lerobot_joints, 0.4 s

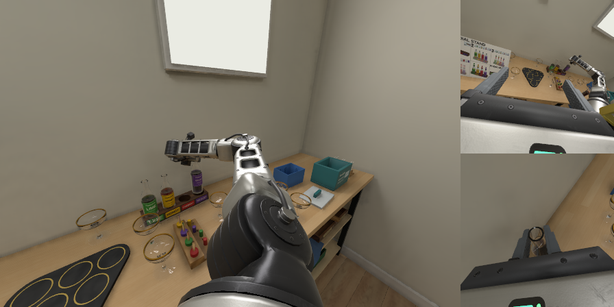R joints 119 87 -127 76 -144 78 91, 359 -767 242, -2 -84 -54, -100 2 0, 27. L joints 115 84 -59 112 -45 68 3, 344 236 568, 52 -78 -33, -78 -60 19, 110. Torso joints 482. Base. Head -80 21. Camera 57 -93 545, 17 -92 -35, -98 -18 0
{"right_j1.pos": 119.2, "right_j2.pos": 86.6, "right_j3.pos": -126.9, "right_j4.pos": 76.4, "right_j5.pos": -144.3, "right_j6.pos": 78.0, "right_j7.pos": 91.1, "right_grip.pos": 25, "left_j1.pos": 115.0, "left_j2.pos": 83.7, "left_j3.pos": -59.2, "left_j4.pos": 112.3, "left_j5.pos": -45.5, "left_j6.pos": 68.4, "left_j7.pos": 2.8, "left_grip.pos": 100, "t1.pos": 481.9, "forward.pos": 0.0, "left.pos": 0.0, "turn_left.pos": 0.0, "pan.pos": -79.7, "tilt.pos": 20.6}

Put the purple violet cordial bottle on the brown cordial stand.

{"right_j1.pos": 115.0, "right_j2.pos": 85.5, "right_j3.pos": -128.5, "right_j4.pos": 74.8, "right_j5.pos": -143.5, "right_j6.pos": 74.2, "right_j7.pos": 95.0, "right_grip.pos": 0, "left_j1.pos": 115.0, "left_j2.pos": 83.8, "left_j3.pos": -59.2, "left_j4.pos": 112.3, "left_j5.pos": -45.4, "left_j6.pos": 68.4, "left_j7.pos": 2.7, "left_grip.pos": 100, "t1.pos": 482.0, "forward.pos": -0.3, "left.pos": 0.0, "turn_left.pos": 0.0, "pan.pos": -79.7, "tilt.pos": 20.6}
